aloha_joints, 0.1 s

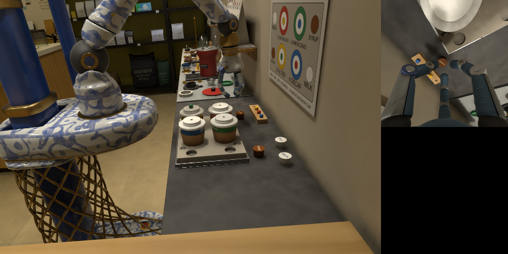R joints -17 35 3 102 -5 41 -97, 517 156 122, 5 -1 -100, -50 86 -3, 26, tips 0 -21 147, 18 11 147, -18 10 146. Torso joints 529. Base. Camera 369 -808 453, -3 90 -43, 100 -1 -9
[-0.303, 0.612, 0.050, 1.774, -0.083, 0.712, -1.692, 0.19, 0.000, -0.021, 0.147, 0.018, 0.011, 0.147, -0.018, 0.010, 0.146, 0.529, 0.000, 0.000, 0.000]

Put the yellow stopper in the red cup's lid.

[-0.329, 0.756, 0.040, 1.577, -0.081, 0.748, -1.681, 0.19, 0.000, -0.022, 0.147, 0.019, 0.011, 0.147, -0.018, 0.010, 0.146, 0.530, 0.000, 0.000, 0.000]
